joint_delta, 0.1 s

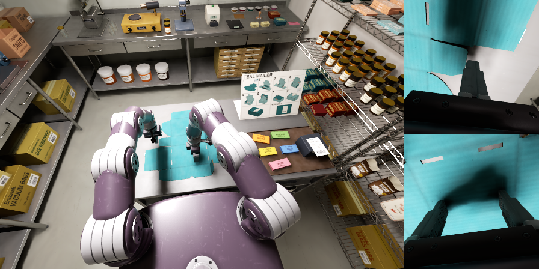R joints -21 75 5 81 0 19 -69, 466 -33 15, 0 0 -100, -100 1 0, 89. L joints 0 76 14 50 -1 40 1, 570 193 43, 0 1 -100, -2 100 1, 0. Torso joints 907. Base. Head -8 56. Camera 9 -10 891, 55 -8 -83, -14 -99 0

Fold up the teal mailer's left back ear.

R501518502487499494500501 L503553487460501501496500 T499 B500500500
